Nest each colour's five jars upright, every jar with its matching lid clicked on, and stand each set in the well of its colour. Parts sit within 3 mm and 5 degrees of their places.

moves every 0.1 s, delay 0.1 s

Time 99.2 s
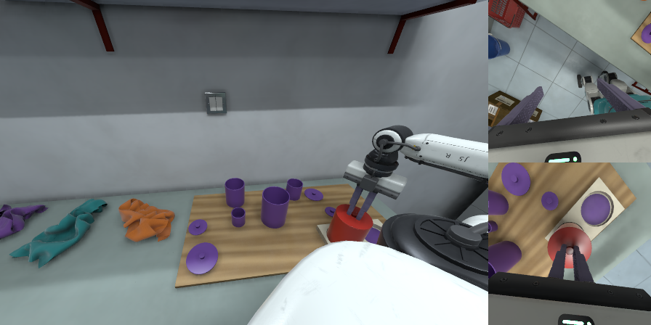C531 R593608344500600500565500424027e623535275 L402547219500600500568500573128e398513153 E453531

R500500500
hold
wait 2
R500495500
R500489500e500501500
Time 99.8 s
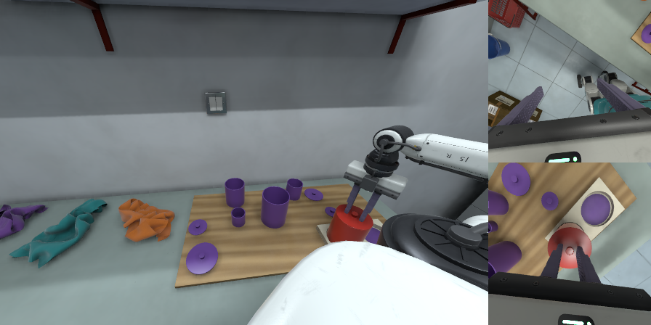C531 R593608343500600500565500424032e623535275 L402547219500600500568500573128e398513152 E453531

R497481503500499500500e499499505
R493475509500498500500e499499511
R486477518500496500500
R479483528500494500500
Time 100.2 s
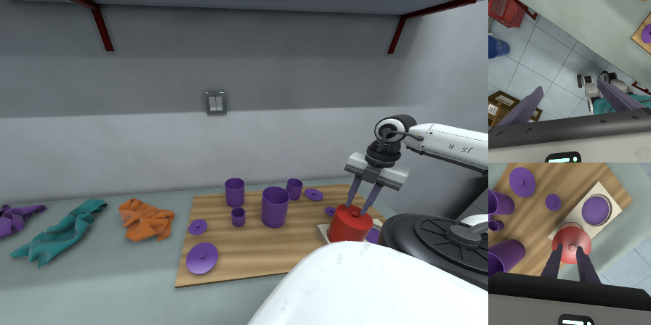C531 R591599346500600500567500426032e622534280 L402547219500600500568500573128e398513153 E453531

R474492536499492500500
R469499542499491500500
R467502544500490500500
R467504544501490500500e478511549
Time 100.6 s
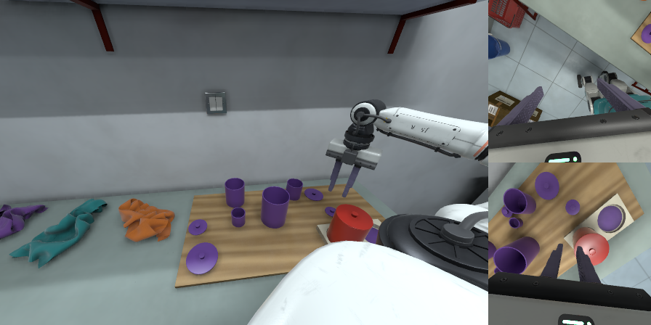C531 R581596360500600499574499433032e618534296 L402547219500600500568500573128e398513153 E453531

R468506543501490500500
R469509543501490500500
R469514542501491500500
R469517542502491500500
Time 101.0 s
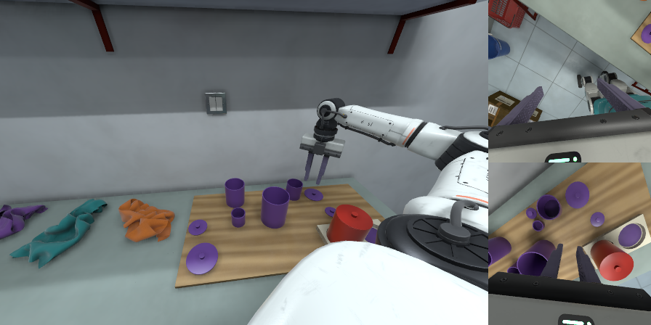C531 R567598379500600498584499445032e607539317 L402547219500600500568500573128e398513152 E453531

R470519542502491500500
R471520542502491500500
R471521541501491499500
R473523538501491499500
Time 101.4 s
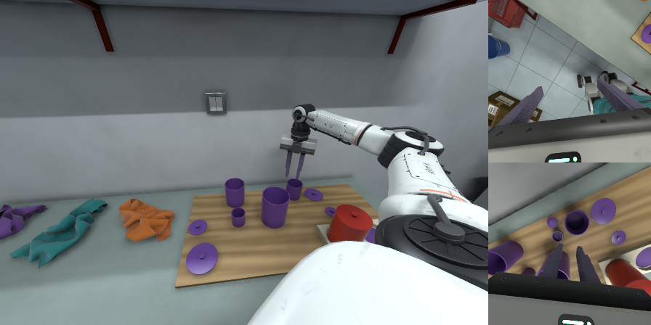C531 R553607397499600499590500457032e591545333 L402547219500600500568500573128e398513152 E453531

R479529530502493500500
R486535522502495500500
R494539513
R498539506
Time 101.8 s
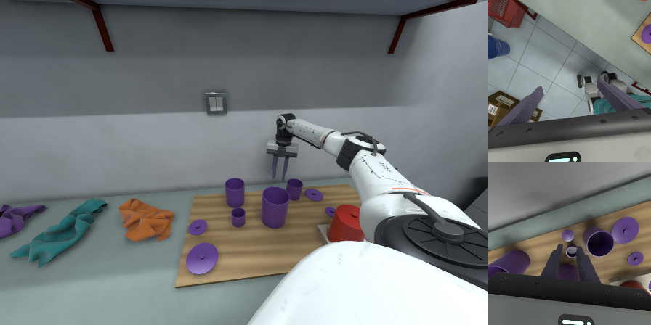C531 R543619410500600498594500467032e573551342 L402547219500600500568500573128e398513152 E453531

R501530503
R501519502
R501508501
hold
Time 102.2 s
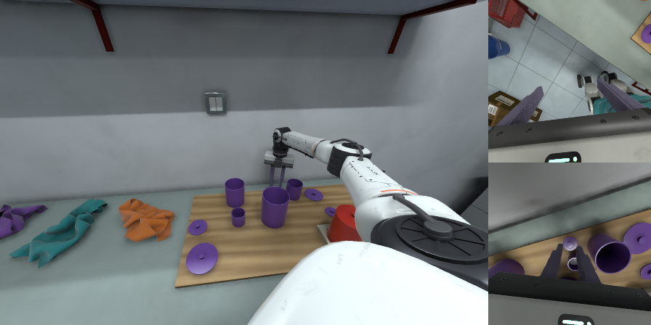C531 R543632412500600499595500468032e570556343 L402547219500600500568500573128e398513152 E453531

hold
R501503500
R501507500
R500512501
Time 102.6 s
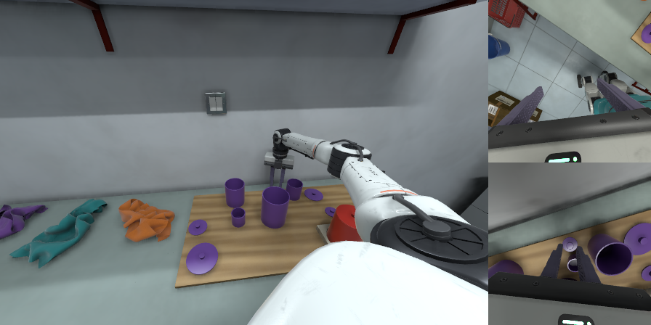C531 R543633412500600500595500468032e570556343 L402547219500600500568500573128e398513152 E453531

R500515501
R500514500
R501509500
R500504500
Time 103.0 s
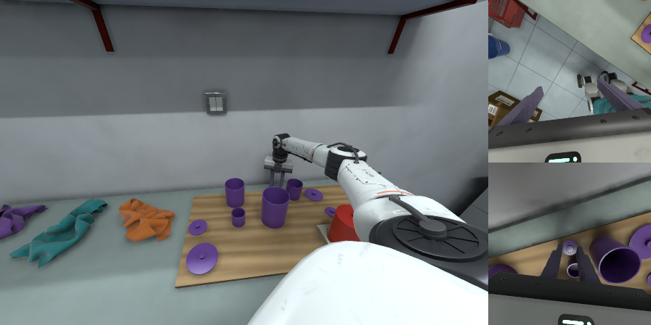C531 R543639412500600500595500468032e568558343 L402547219500600500568500573128e398513152 E453531

R500502500
hold
R500500500
R500499500500500500468
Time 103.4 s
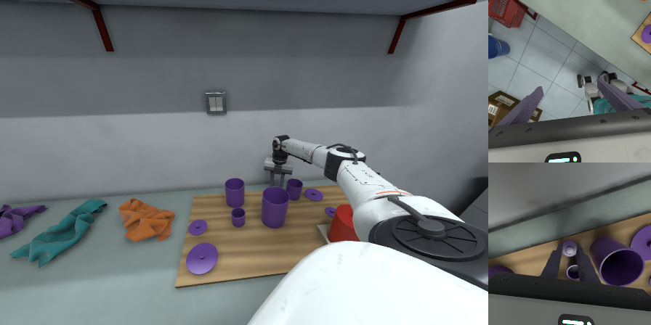C531 R543640412500600500595500468032e568559343 L402547219500600500568500573128e398513152 E453531

hold
R500500500
hold
hold
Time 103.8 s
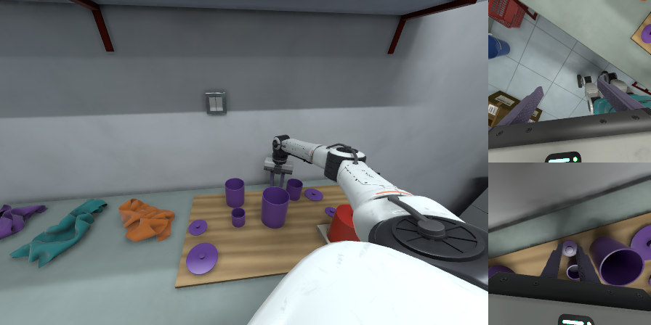C531 R543640412500600500595500468017e568559343 L402547219500600500568500573128e398513152 E453531

hold
R500499500
R500496500500501500500
R500490500500503500500
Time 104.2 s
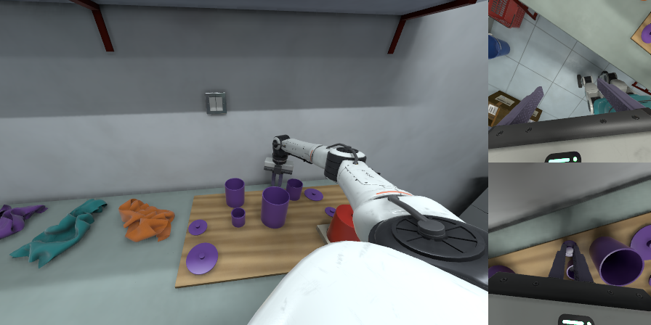C531 R543640412500600500595500467016e568559343 L402547219500600500568500573128e398513152 E453531

R500480499500504500500
R500471497500505500500
R501470491500508500500
R502474483500512500500
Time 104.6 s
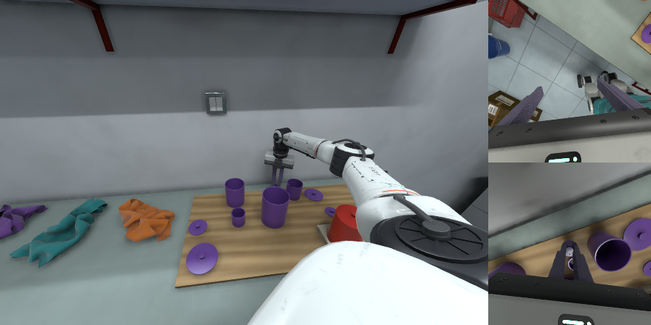C531 R543630411500600500592500461016e571555342 L402547219500600500568500573128e398513152 E453531

R502485476499516500500
R502497473499517500500
R502503479499514501500
R501505486499510501500
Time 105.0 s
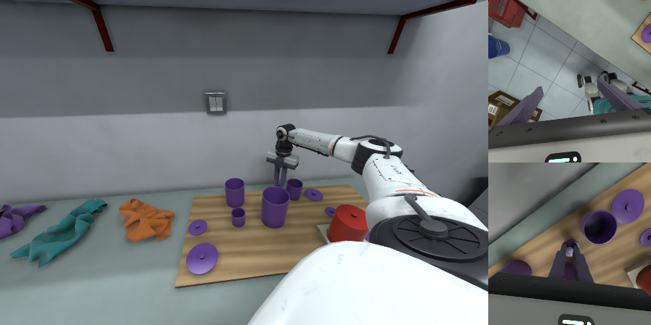C531 R544626400500600501579500439016e584551337 L402547219500600500568500573128e398513153 E453531

R500503493499506500500
hold
hold
hold
hold
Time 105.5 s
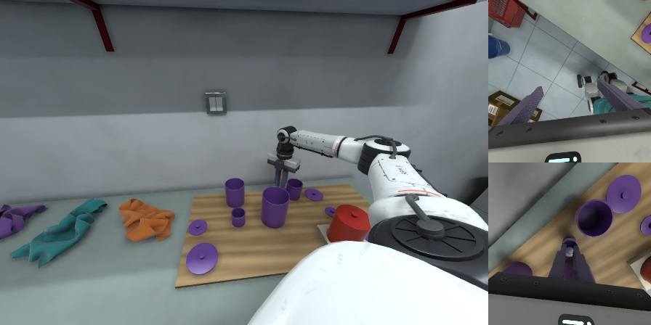C531 R544626398500600500576500435016e585550336 L402547219500600500568500573128e398513152 E453531

R500512501
R500522501
R500520501
R500513500
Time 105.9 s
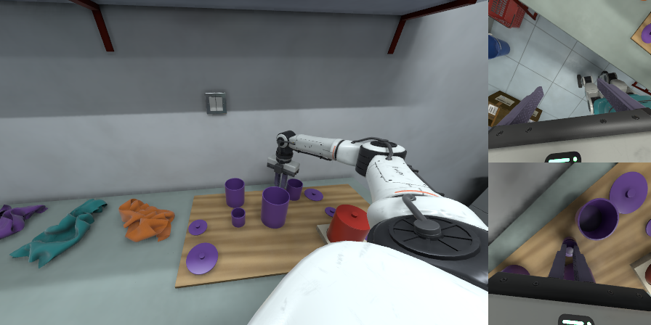C531 R544632399500600499576499435016e584552337 L402547219500600500568500573128e398513152 E453531

R500510500
R500510500
R500513500
R500515500500500500500
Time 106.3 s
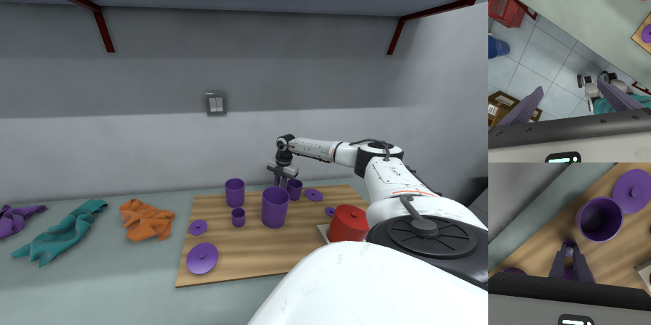C531 R544635400500600500576500435016e584553338 L402547219500600500568500573128e398513153 E453531

R500515500
R500513500
R500505500
R500498500
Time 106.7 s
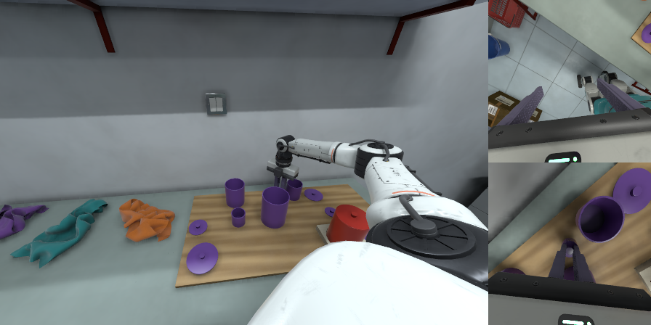C531 R544635399500600500576500435016e584553338 L402547219500600500568500573128e398514153 E453531

R500490500
R500482500
R500480500
R500482500
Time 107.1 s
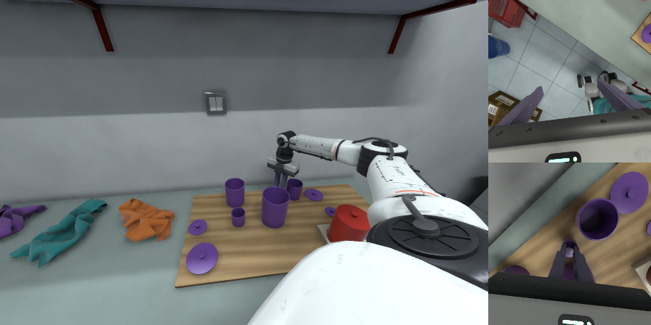C531 R544630399500600500576500435016e585552337 L402547219500600500568500573128e398513153 E453531

R500489500
hold
hold
hold
R496498500
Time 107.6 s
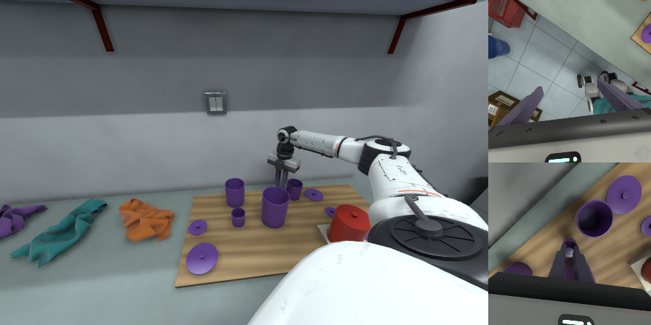C531 R544626399500600500576500435016e585550336 L402547219500600500568500573128e398513152 E453531

R491494499
R482487498
R473482496
R466479492e486497508
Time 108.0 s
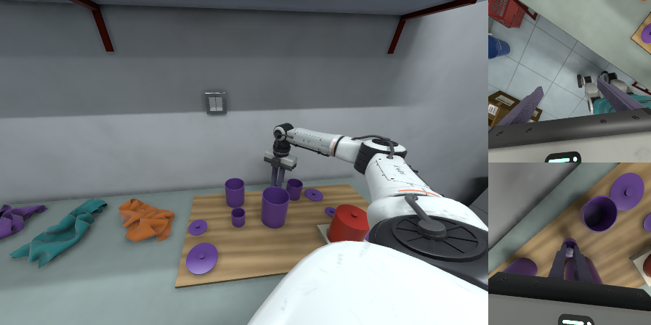C531 R537621398500600500576500435016e582551338 L402547219500600500568500573128e398513152 E453531

R462479489500501500500
R459483485
R459490481
R460498476
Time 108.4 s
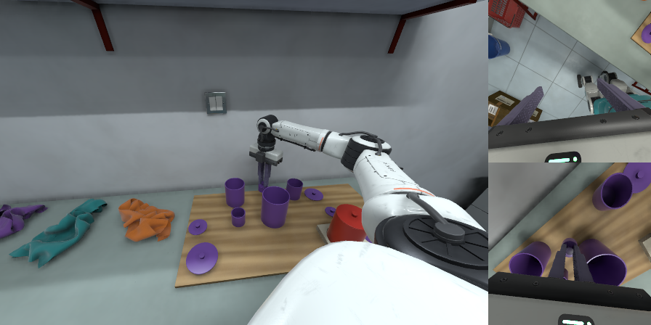C531 R522614393500600500575500434016e577550341 L402546219500600500568500573128e398513153 E453531

R462503472500501500500
R465506467
R469506464499501501500
R474506465
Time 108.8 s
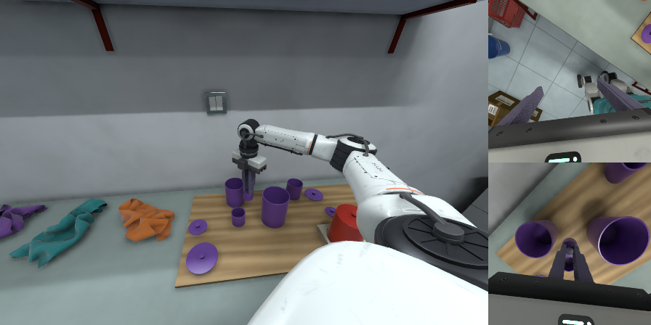C531 R505615380501600501575500433016e571552343 L402546219500600500568500573128e398513153 E453531

R480506468
R487504477
R492502485
R496501493
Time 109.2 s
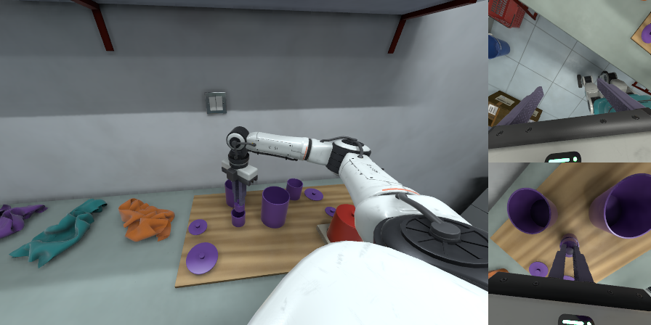C531 R498617368500600500574500433016e569553343 L402546219500600500568500573128e398513153 E453531

R499501498
hold
hold
R499502501
R499506501
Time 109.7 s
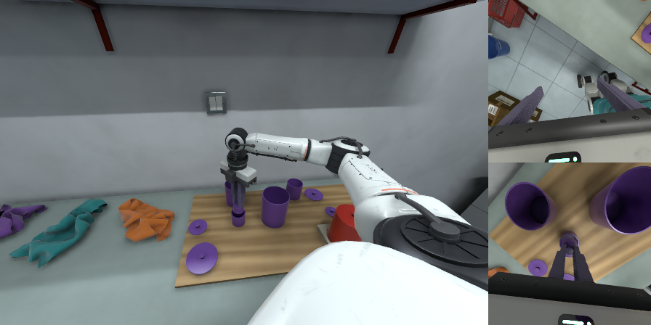C531 R497618367500600500574500433016e568554343 L402546219500600500568500573128e398513153 E453531

R499517500
R500527500
R500531500
R500529500
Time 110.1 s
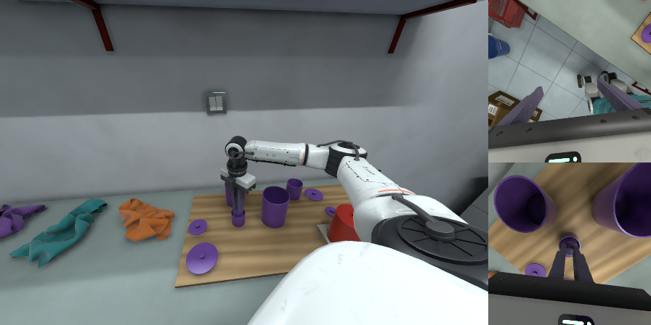C531 R497626367500600500574500433016e568556343 L402546219500600500568500573128e398513153 E453531

R500520500
R500510500
R500504500
hold
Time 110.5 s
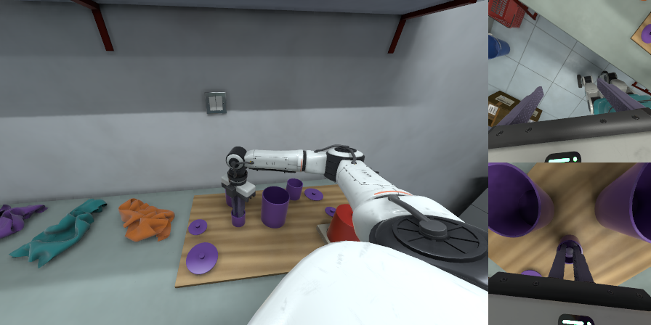C531 R497634367500600500574500433016e568559343 L402546219500600500568500573128e398513153 E453531

hold
R500501500500501500510
R500501500500501500505
hold
hold
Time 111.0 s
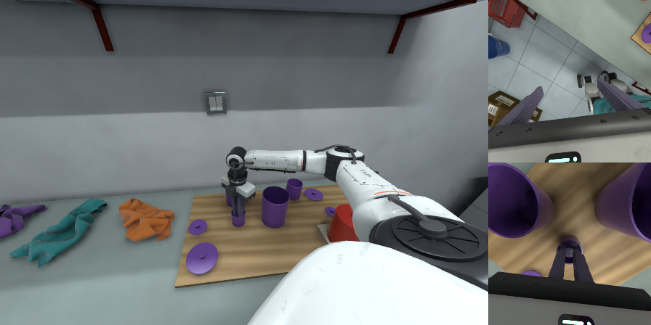C531 R497634367500600500574500432016e568559343 L402546219500600500568500573128e398513153 E453531

hold
hold
hold
hold
R500495500
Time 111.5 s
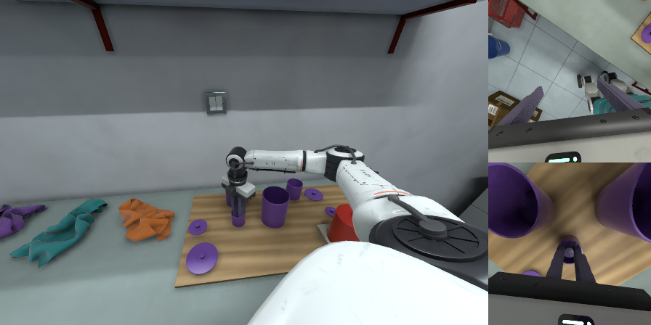C531 R497634367500600500574500432021e568559343 L402546219500600500568500573128e398513153 E453531

R500488500
R500477501
R502467501
R506459503
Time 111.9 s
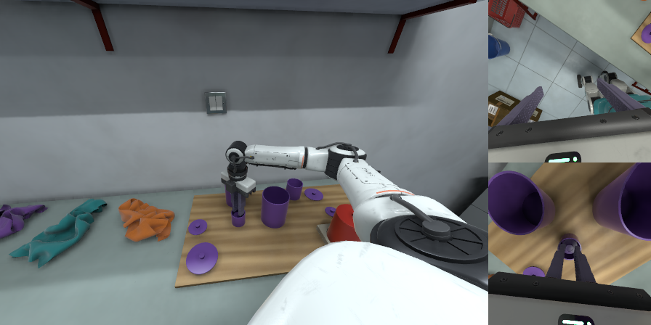C531 R497627367500600500574500433021e568557343 L402546219500600500568500573128e398513153 E453531

R512457505
R521463509
R530473512
R539484515
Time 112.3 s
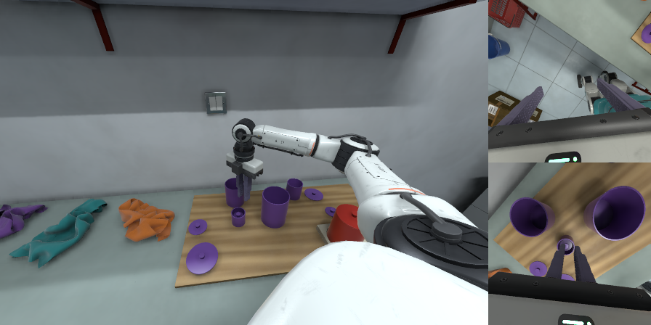C531 R506609371499600500574501432021e575550342 L402546219500600500568500573128e398513153 E453531

R545493516
R548498515500501499500
R550500514
R550500513
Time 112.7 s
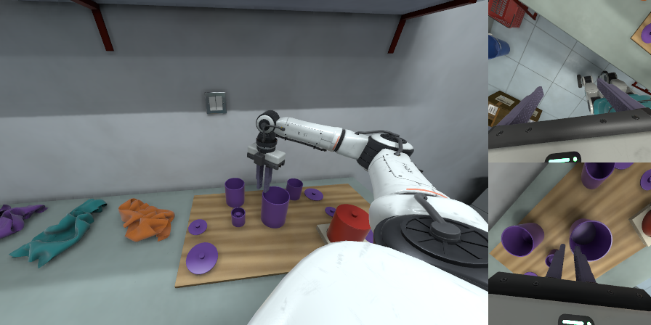C531 R524607376500600500573500432021e585547337 L402546219500600500568500573128e398513152 E453531

R550500511
R551500509500501500500
R551501507
R551504505
